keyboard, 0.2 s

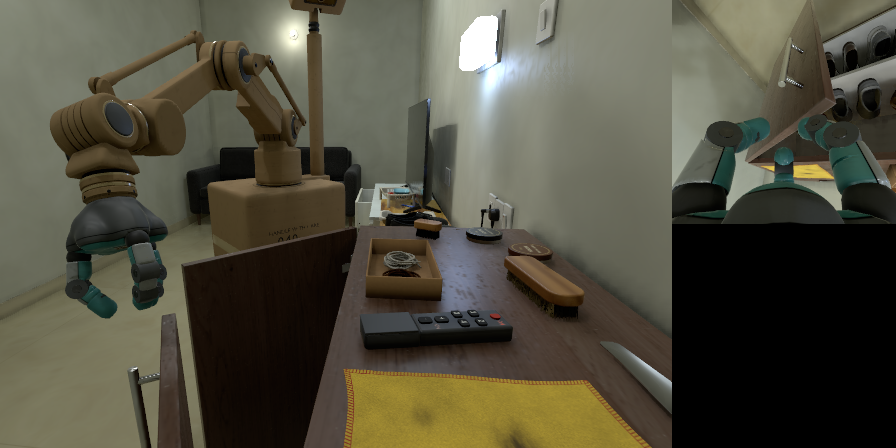R -253 198 415, 24 92 -32, 91 -9 41, 35, tips 0 -28 120, 24 14 120, -24 14 120. Camera 1027, 0 26 97, 100 1 0

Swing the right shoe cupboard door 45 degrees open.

> d39 r3 w22 i3 j3
